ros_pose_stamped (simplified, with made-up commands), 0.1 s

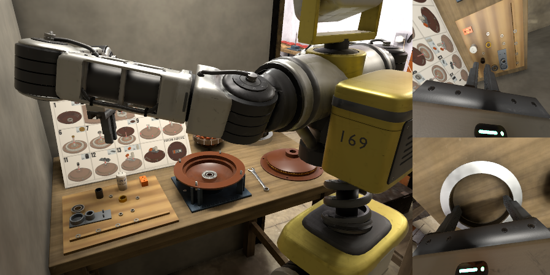R 531 -314 21, 0 0 -100, 38 92 0, 95. L 479 290 195, 0 0 -100, -70 71 0, 14. Base. Camera -274 535 542, 72 -54 -42, -61 -80 -1
right_pose: {position: {x: 0.5305, y: -0.3136, z: 0.0207}, orientation: {x: 0.194, y: 0.981, z: 0.002, w: 0.002}}
right_gripper: {position: 0.0950}
left_pose: {position: {x: 0.4787, y: 0.2903, z: 0.1953}, orientation: {x: 0.380, y: -0.925, z: 0.001, w: 0.002}}
left_gripper: {position: 0.0137}
base: {forward: 0.0000, left: 0.0000, turn_left: 0.000}

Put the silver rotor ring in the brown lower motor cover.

right_pose: {position: {x: 0.5305, y: -0.3136, z: 0.0187}, orientation: {x: 0.194, y: 0.981, z: 0.001, w: 0.003}}
right_gripper: {position: 0.1100}
left_pose: {position: {x: 0.4788, y: 0.2903, z: 0.1952}, orientation: {x: 0.380, y: -0.925, z: 0.001, w: 0.002}}
base: {forward: -0.0001, left: 0.0000, turn_left: 0.000}
